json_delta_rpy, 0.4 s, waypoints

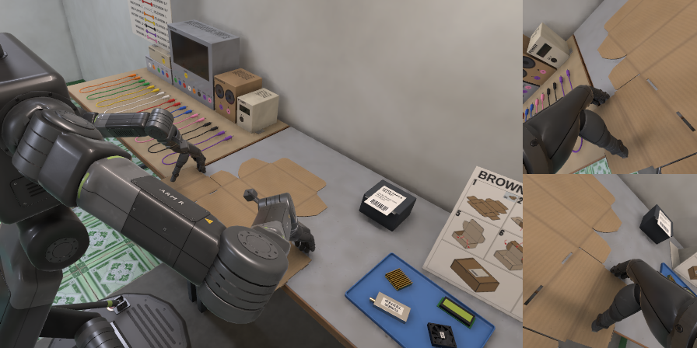R 407 -375 824, -17 0 -99, 99 -1 -17, 96, tips 15 -12 123, 21 106 124, 4 105 126, -13 107 122, -28 104 102. L 409 70 824, -16 0 -99, -99 1 16, 96, tips 15 12 123, 21 -106 124, 4 -103 126, -13 -107 122, -28 -104 102. Base. Camera -87 -734 1555, 57 54 -61, 72 -69 6

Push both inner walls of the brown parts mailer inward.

{"right": {"position": {"x": 21.1, "y": 7.4, "z": 30.0}, "rotation": {"roll": 0.1, "pitch": 0.7, "yaw": 0.0}, "thumb": {"thumb_x": -0.1, "thumb_y": 0.2, "thumb_z": 0.1}, "index": {"index_x": 0.1, "index_y": -0.6, "index_z": 0.2}, "middle": {"middle_x": -0.1, "middle_y": -1.2, "middle_z": 0.8}, "ring": {"ring_x": 0.0, "ring_y": -0.1, "ring_z": 0.0}, "little": {"little_x": 0.0, "little_y": -0.1, "little_z": 0.0}}, "left": {"position": {"x": -28.0, "y": -14.6, "z": 30.0}, "rotation": {"roll": 0.2, "pitch": 0.8, "yaw": 0.1}, "thumb": {"thumb_x": 0.0, "thumb_y": -0.3, "thumb_z": 0.1}, "index": {"index_x": 0.1, "index_y": 0.1, "index_z": 0.0}, "middle": {"middle_x": 0.1, "middle_y": -3.3, "middle_z": 0.0}}, "base": {"forward": 0.0, "left": 0.7, "turn_left": 0.0}}
